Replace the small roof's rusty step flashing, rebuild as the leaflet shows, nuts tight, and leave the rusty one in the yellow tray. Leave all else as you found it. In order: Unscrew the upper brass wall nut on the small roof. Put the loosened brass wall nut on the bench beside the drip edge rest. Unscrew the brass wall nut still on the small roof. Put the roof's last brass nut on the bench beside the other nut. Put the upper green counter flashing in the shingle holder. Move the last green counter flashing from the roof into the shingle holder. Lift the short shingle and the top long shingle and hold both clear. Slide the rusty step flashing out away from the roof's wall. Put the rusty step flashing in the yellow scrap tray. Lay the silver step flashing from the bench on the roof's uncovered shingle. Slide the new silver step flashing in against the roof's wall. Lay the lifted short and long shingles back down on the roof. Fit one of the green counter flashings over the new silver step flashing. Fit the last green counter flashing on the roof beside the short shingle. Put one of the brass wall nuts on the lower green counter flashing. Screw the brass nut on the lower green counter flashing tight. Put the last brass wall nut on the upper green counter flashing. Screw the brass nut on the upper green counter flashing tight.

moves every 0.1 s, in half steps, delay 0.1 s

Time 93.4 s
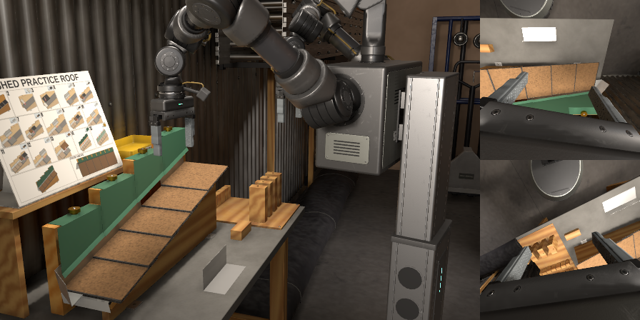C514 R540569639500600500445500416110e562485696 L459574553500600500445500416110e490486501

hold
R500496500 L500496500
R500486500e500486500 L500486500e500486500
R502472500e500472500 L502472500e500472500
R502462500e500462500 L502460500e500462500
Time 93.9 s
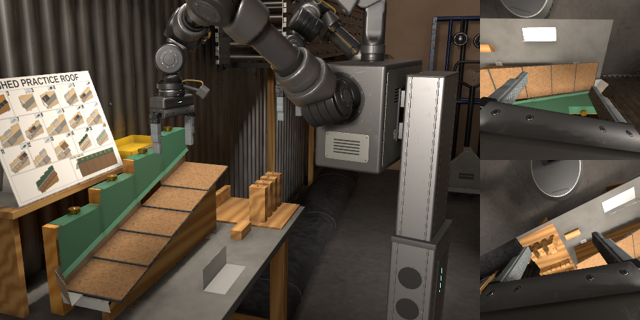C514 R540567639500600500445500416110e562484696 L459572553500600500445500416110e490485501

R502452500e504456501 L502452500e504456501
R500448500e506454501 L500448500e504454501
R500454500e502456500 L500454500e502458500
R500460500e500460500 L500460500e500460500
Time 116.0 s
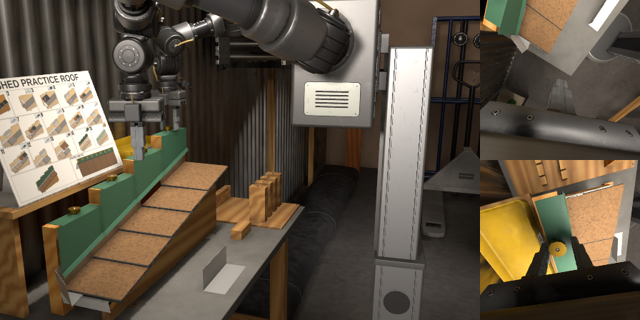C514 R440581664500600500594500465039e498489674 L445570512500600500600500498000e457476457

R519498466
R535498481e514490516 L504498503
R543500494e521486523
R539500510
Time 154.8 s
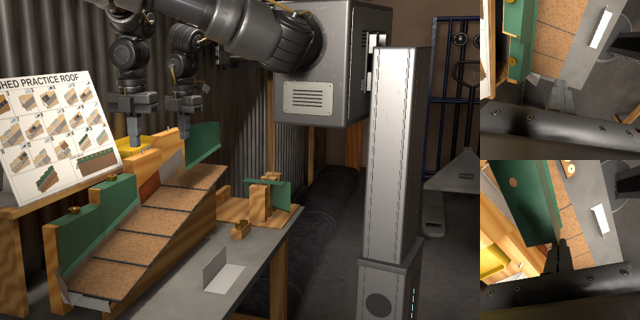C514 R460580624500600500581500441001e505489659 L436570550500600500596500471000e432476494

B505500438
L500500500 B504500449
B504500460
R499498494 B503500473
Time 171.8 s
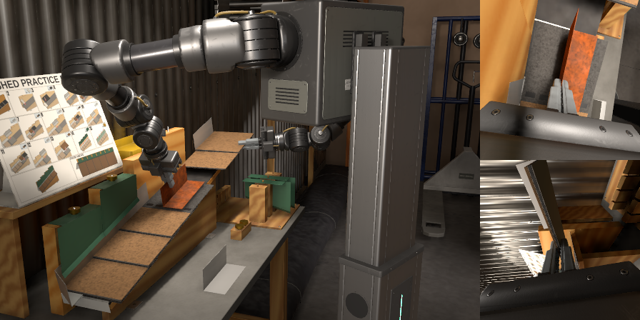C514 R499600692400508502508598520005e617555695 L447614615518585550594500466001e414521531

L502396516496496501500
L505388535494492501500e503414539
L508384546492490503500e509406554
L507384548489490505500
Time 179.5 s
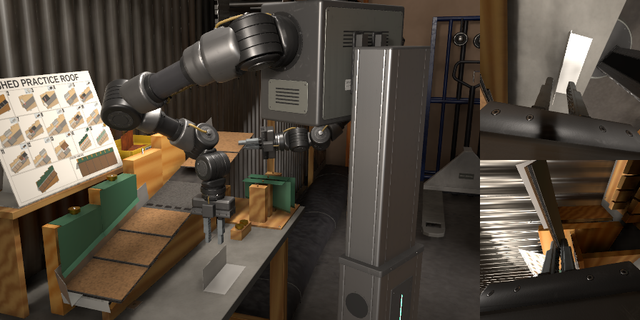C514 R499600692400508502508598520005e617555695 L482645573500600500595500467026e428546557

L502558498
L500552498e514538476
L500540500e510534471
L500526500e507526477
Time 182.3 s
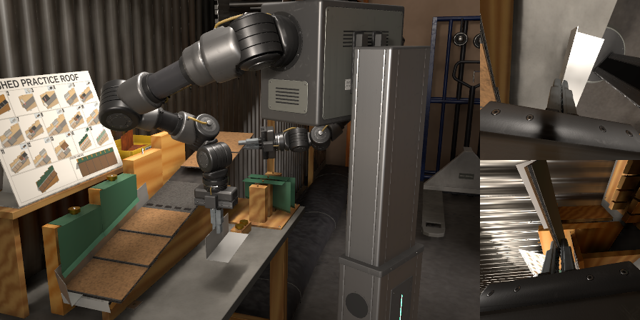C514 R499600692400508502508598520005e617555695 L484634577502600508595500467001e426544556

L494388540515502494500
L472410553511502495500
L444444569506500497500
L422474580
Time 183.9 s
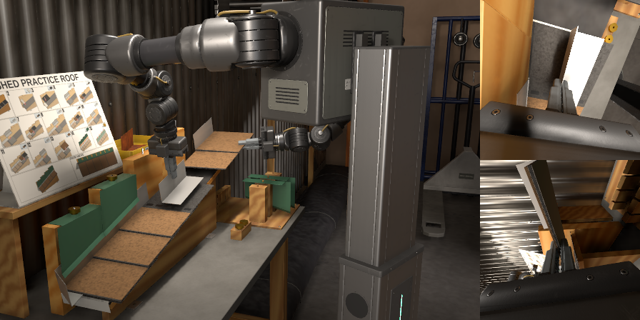C514 R499600692400508502508598520005e617555695 L448610621508598520594500466001e420518556

L500510498500500502500
L502520500
L502522502500500502500
L501520504
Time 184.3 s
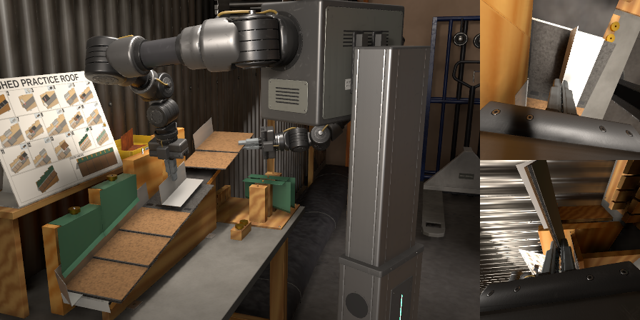C514 R499600692400508502508598520005e617555695 L448613621507598520594500466001e420519557

L502512502
hold
hold
L502500498500500500513
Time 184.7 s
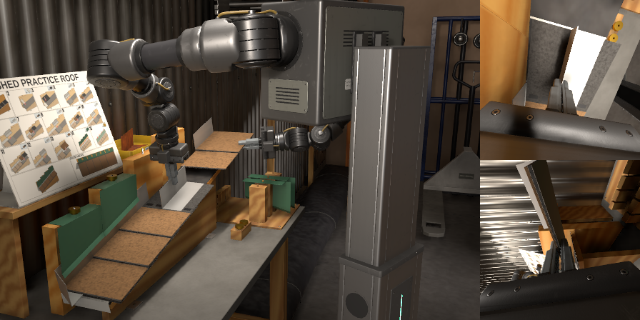C514 R499600692400508502508598520005e617555695 L448616622506598519594501466001e421521558

hold
hold
L500500500
L500496498
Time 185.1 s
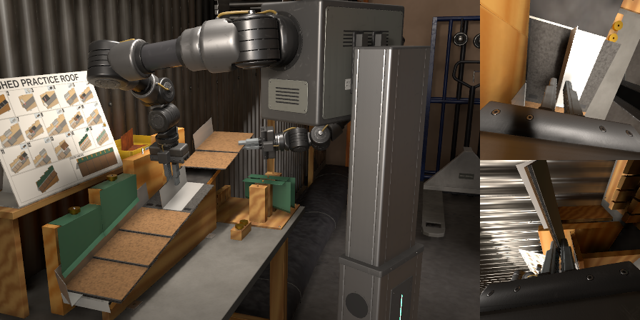C514 R499600692400508502508598520005e617555695 L448616622506598519594501466014e421521558

L500490498
L499480496
L497468492
L504462488501498508500
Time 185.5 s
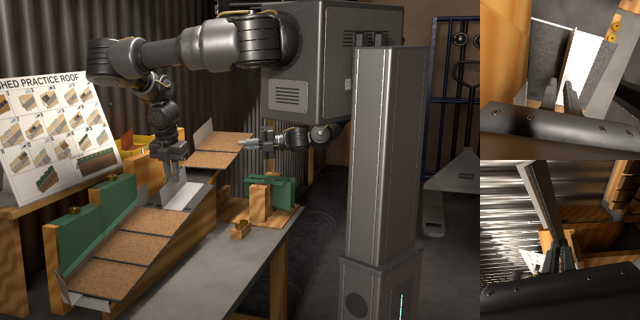C514 R499600692400508502508598520005e617555695 L448613621506598519594501466014e420520557

L518464484507496521500
L532490484513492534500
L544528490516490545500e536522578
L542554502513492536500
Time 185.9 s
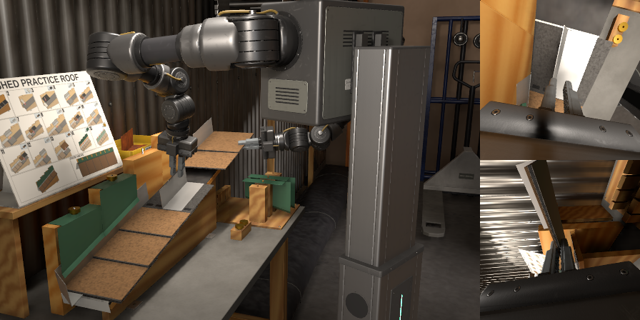C514 R499600692400508502508598520005e617555695 L453609618487596526593521471014e421516559

L525564512508496517500
L509562511
L501548506
L494526503
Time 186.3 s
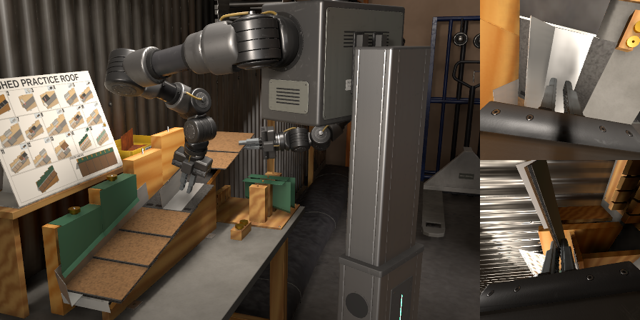C514 R499600692400508502508598520005e617555695 L457622620475592530591533475014e428527570

L479510507
L459504516
L438504524
L432504525
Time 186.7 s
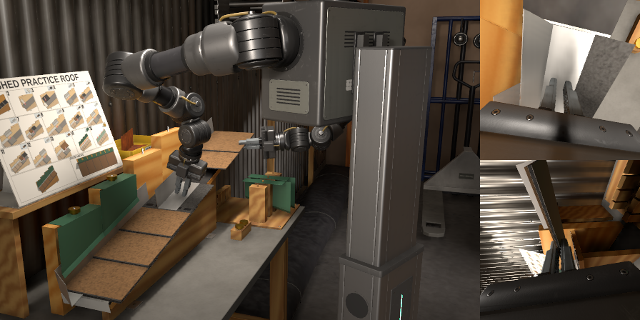C514 R499600692400508502508598520005e617555695 L452624623475592530591533475014e427529568

L443504518
L460504513
L472502510
L483498508
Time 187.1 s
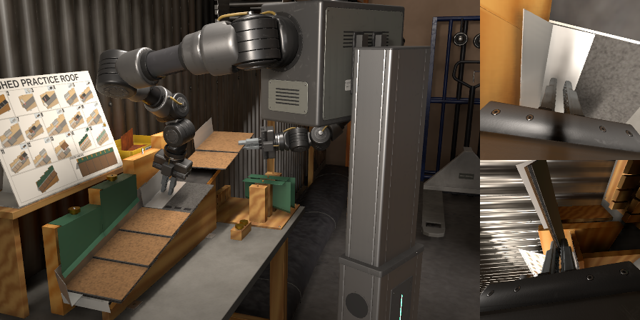C514 R499600692400508502508598520005e617555695 L441624626475592530591533475014e425527564

L492492503
L499478496
L504460488e492466497
L506448485
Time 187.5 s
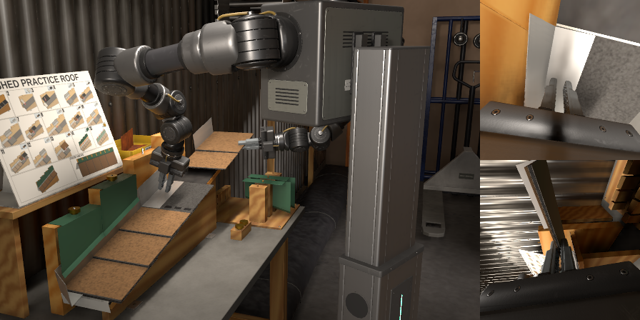C514 R498600692400508502508598520005e617555695 L440621626475592530591533475014e424526563

L508446483
L508456487
L503468492
L501484496
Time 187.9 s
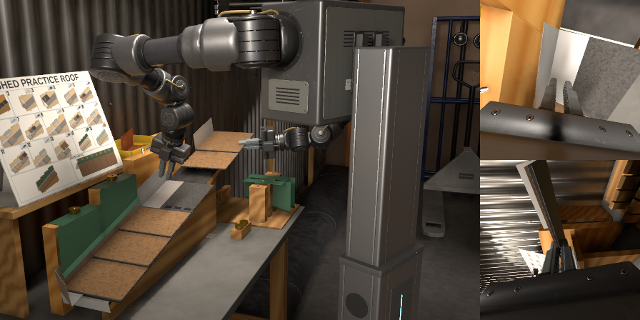C514 R499600692400508502508598520005e617555695 L441610623475592530591533475014e422518562

L500494498
hold
hold
R497498492 L501490496
R495500481 L501480494
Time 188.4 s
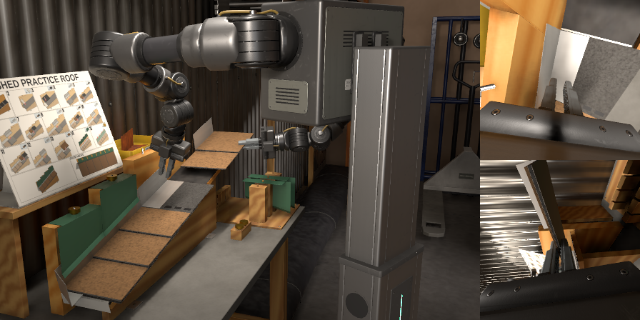C514 R499600692400508502508598520005e617555695 L441609623475592530591533475014e422516562

R487504466 L505462491496502497500
R481508451 L514446486491502493500
R475512432 L533436478478504483500
R471514419 L552432475467506475500e514430526
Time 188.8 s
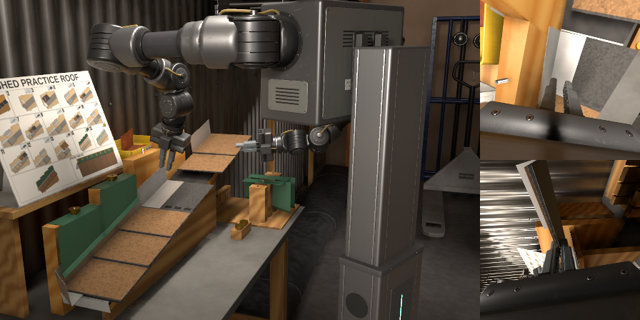C514 R496602685400508503508598520005e614559694 L443601621478593527591530473014e421510561

R466516412e458544472 L556438478467504475500e520424533
R465518406e452546467 L549448481471504478500e520434529
R465518406e453550461 L534464487480504483500e516454518
R465520406e456552455 L521478491488502488500e512472512
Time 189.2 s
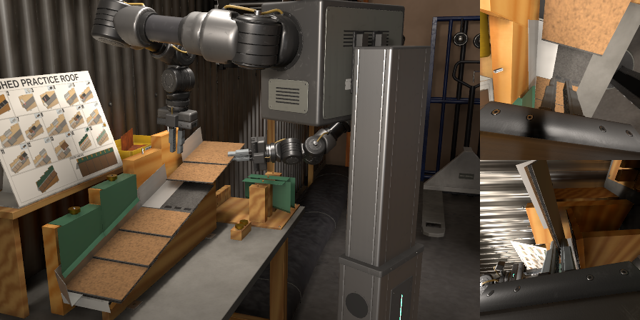C514 R488606667400508503508598520005e606568688 L453588617495600506594507465014e425495567

R464518410e454550451 L509490493e507486507
R464520414
R466524427
R471524449
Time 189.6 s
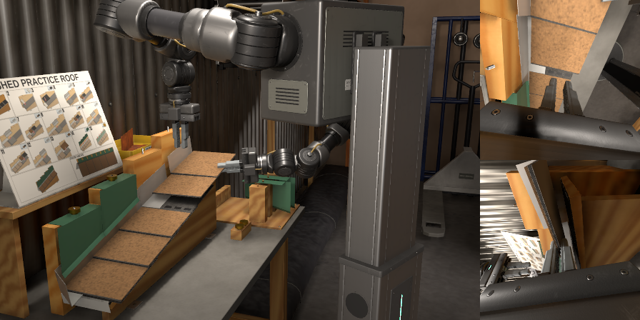C514 R480611647400508502508598520005e595579678 L456586615500600501593501464014e426492568

R478524473
R487522494
R494518503
R497510504 L502498500
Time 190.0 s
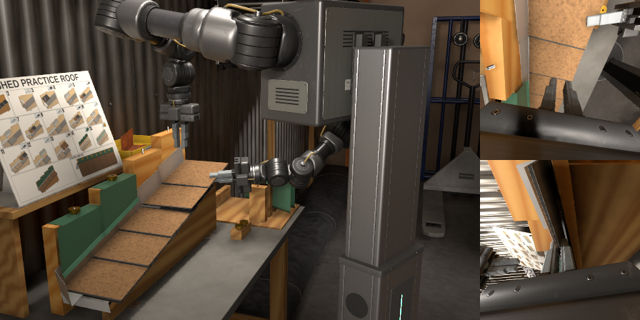C514 R475617641400508502508598520005e590584671 L456586615500600501593501464014e426492568

R500504502
hold
hold
hold
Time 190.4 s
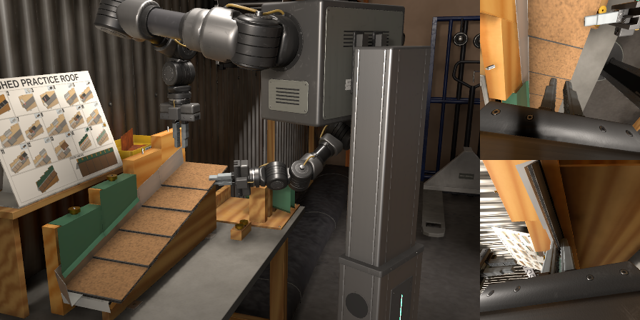C514 R475619641400507502507598520005e589584670 L456585615500600501593501464014e426491568

hold
L500500500
L500500502
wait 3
R500498500500502500518 L501492494
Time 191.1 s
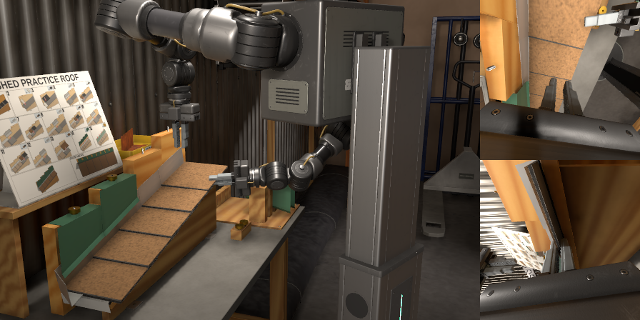C514 R475619641400507502507598520005e589584670 L456585616500600501593501464014e426492568

R502498500 L502482488
R512498500 L499464476500502500500
R528498500 L493452461e495450463
R553496497 L474452440498506500500e489440438
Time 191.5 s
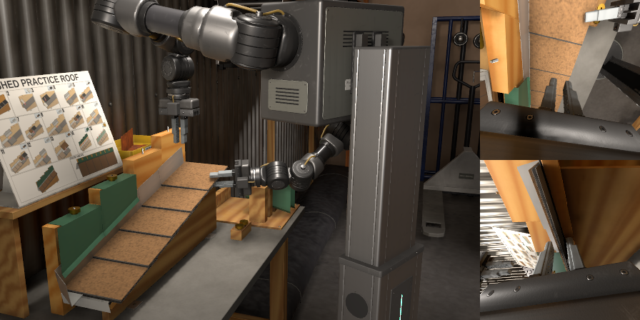C514 R476618641400507503507598520023e590585670 L455580612500600501593501464014e425489565

R577494499 L457462421498512500500e478458412
R598490506500498498500e576478531 L446472414500516500500e472480397
R613486518503496496500e589462543 L439480415500516500500e476490396
R614488534508492489500 L446486426498512500500
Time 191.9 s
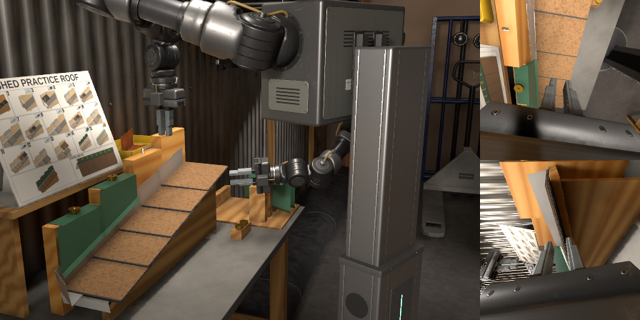C514 R495616642400508502508598520023e603582674 L445572595500600501589501455014e421479547

R613494546513486480500 L460488442498510500500
R609496560516482472500 L473490462498508500500
R606500565517480466500 L485494478
R605502569519476462500e577368557 L491498491
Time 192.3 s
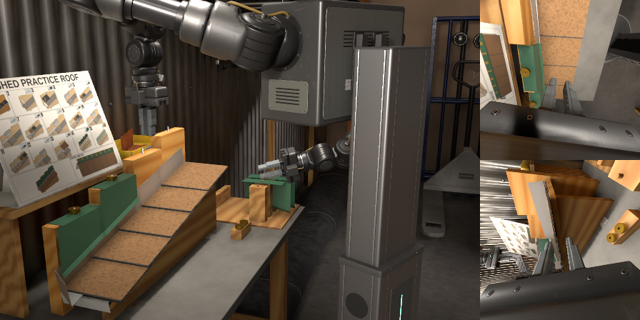C514 R519615653403525494522592531023e624565687 L437570584500600500586500449014e418479531

R603504571522474461500e571368542
R598508578524472457500e565374527
R590512581527470451500e544390518
R575518583528468445500
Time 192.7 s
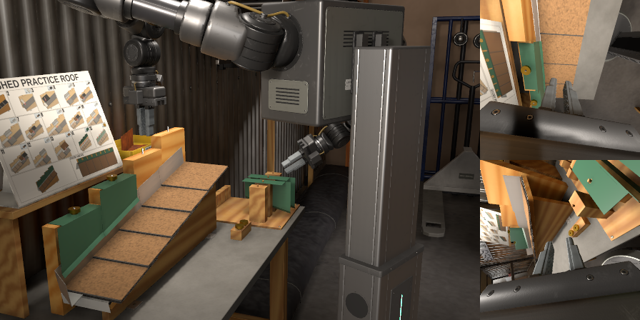C514 R541616668418555483540576552023e640538696 L436570583500600500586500449014e418479529

R557522581528466443500
R539524582530466444500
R525524582530468444500
R517524581530468444500
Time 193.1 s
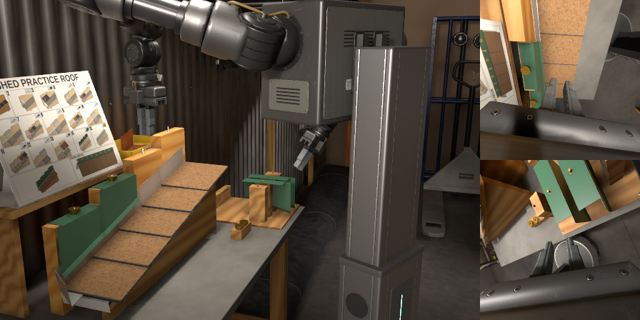C514 R552621685451585482548544576023e638524700 L437570583500600500586500449014e418479529

R513526581532466444500
R507536576532468446500e355488528
R501548565527474453500
R492560541516484470500
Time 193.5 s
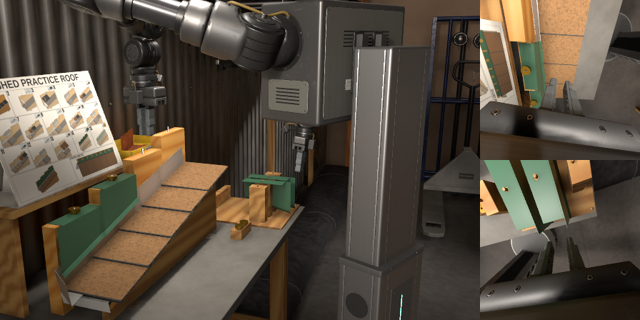C514 R555628701490599495539508592023e613520708 L437570583500600500586500449014e418479529

R490568517508494487500
R491554507
R493534505
R494516503
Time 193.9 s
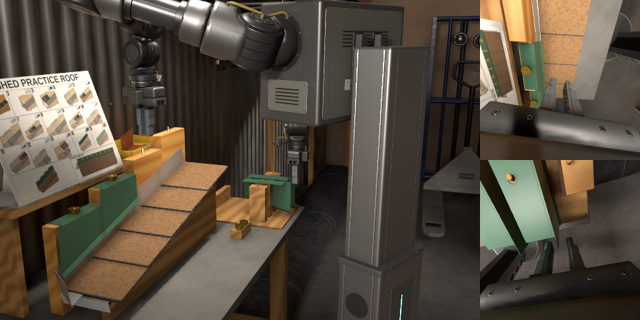C514 R553641705500600500535500594023e598527707 L436570583500600500586500449014e418479529

hold
hold
R500498500
hold
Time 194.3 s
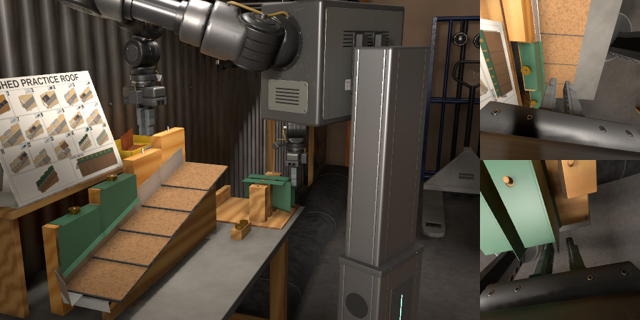C514 R552642705500600500535500594023e596529707 L436570583500600500586500449014e418479529

R498498498
R494498497500498500500
hold
hold
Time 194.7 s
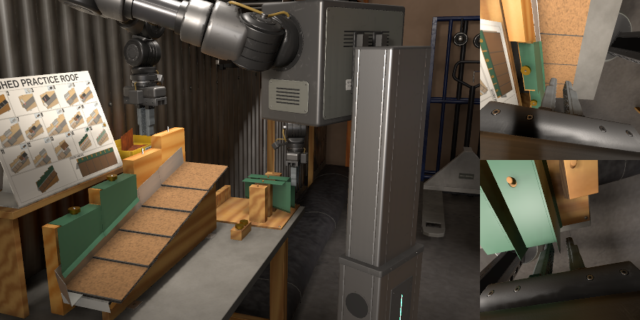C514 R552642705500600500534500594023e596529707 L437570583500600500586500449014e418479529

hold
hold
R500500500500500500476
hold
hold
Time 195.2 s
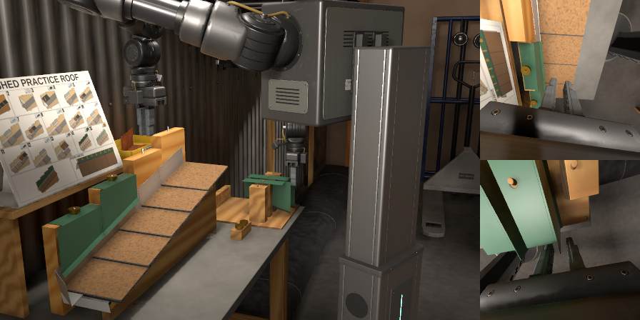C514 R552642705500600500534500594020e596529707 L437570583500600500586500449014e418479529

hold
R500498498
R502488500
R502472500
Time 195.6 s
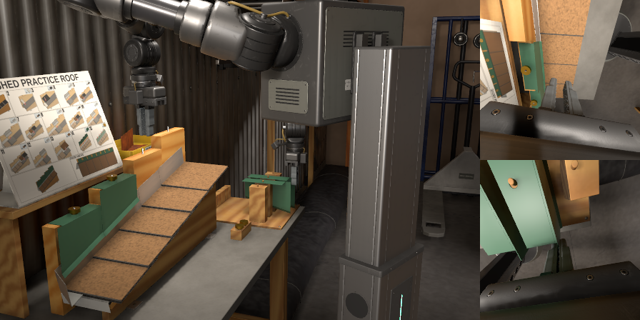C514 R552642704500600500534500594001e596529707 L436570583500600500586500449014e418479529

R502448502
R501424504
R501400506e525432510
R502384502e525422508
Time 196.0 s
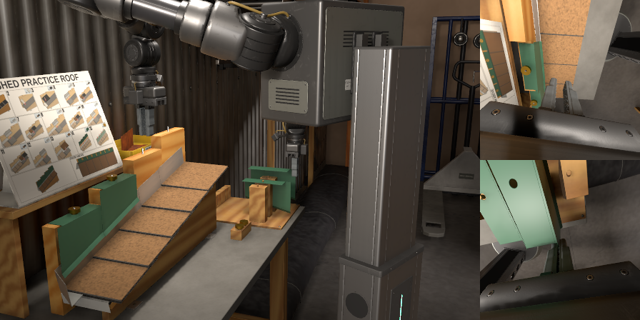C514 R552631705500600500534500594001e599522708 L436570583500600500586500449014e418479529

R493378495500506500500
R482386483500516500500
R459402464500538500500
R437424447500558500500
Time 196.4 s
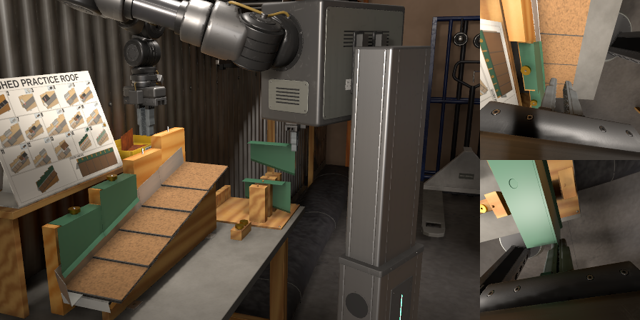C514 R550606704499600501539500592001e603506709 L437570583500600500586500449014e418479529

R424434439498566500500e426464494
R420438436498568500500e413446486
R420448436500568500500e406450479
R420454438500570500500e409462475
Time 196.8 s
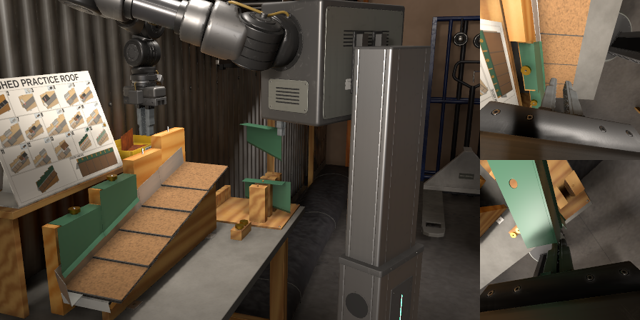C514 R535590692500600500576500565001e589497708 L436570583500600500586500449014e418479529

R418462440500570500500e406458467
R415470444500568500500e408466463
R409476445500568502500e411488461
R409484447500568502500e413486455
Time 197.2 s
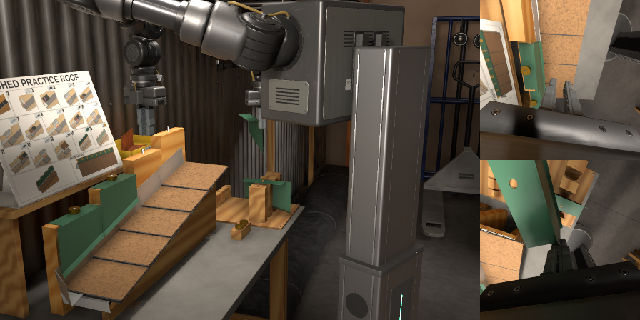C514 R517582679501600500598499517001e568488701 L437570583500600500586500449014e418479529

R409490447500568500500e407486444
R407492446500568500500e409496441
R404496448502568502500e415512442
R406498450502566502500e418506434
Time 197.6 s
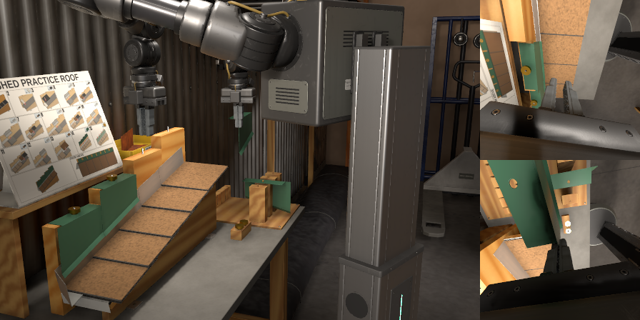C514 R497579667501600500594499467001e548487689 L436570583500600500586500449014e418479529

R417500456500558500500e429500433
R430500464500548500500e442504441
R453500475502534502500
R474498484502520502500
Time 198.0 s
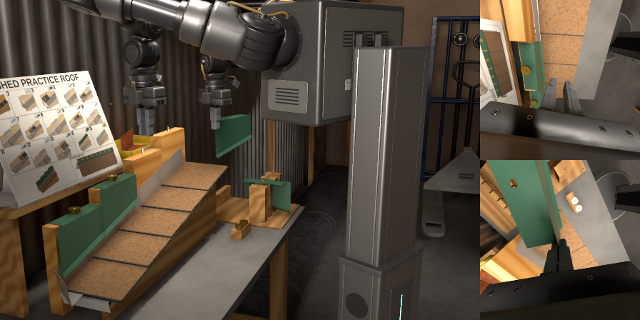C514 R478579658501600500571499430001e532488676 L436570583500600500586500449014e418479529

R491498495500508502500
R498500500500502500500
hold
hold
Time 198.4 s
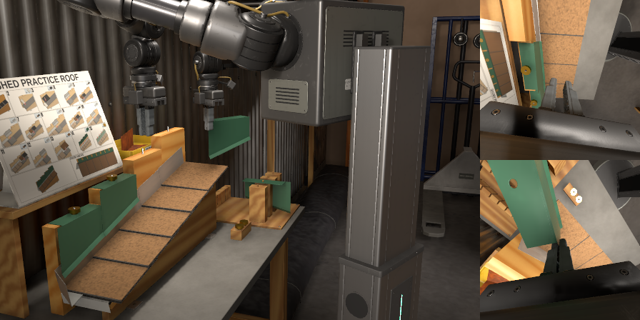C514 R474579656500600500564500423001e529489673 L437570583500600500586500449014e418479529

B500500501
B499500507
B498500520
R500498498 L501498496 B497500535
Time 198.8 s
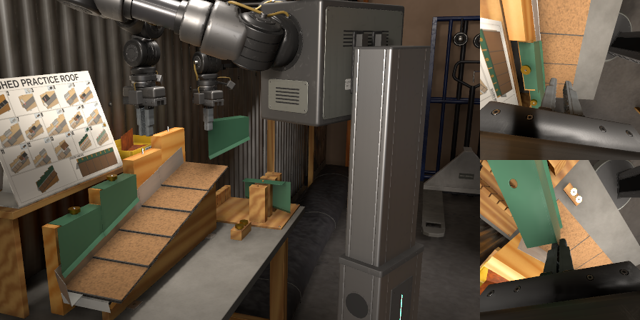C514 R474580655500600500564500423001e529489673 L436570582500600500586500450014e418479528

B497500548
R497496492 B496500558
B495500566
L501500496 B494500571
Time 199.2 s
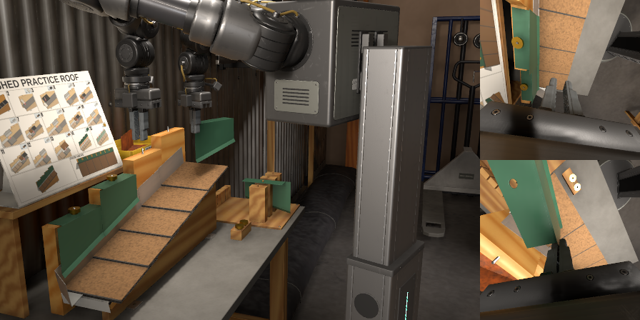C514 R462579640500600500574500433001e514489665 L435570563500600500592500462014e425479507

B494500573
R504498501 B494500572
B494500567
B495500560
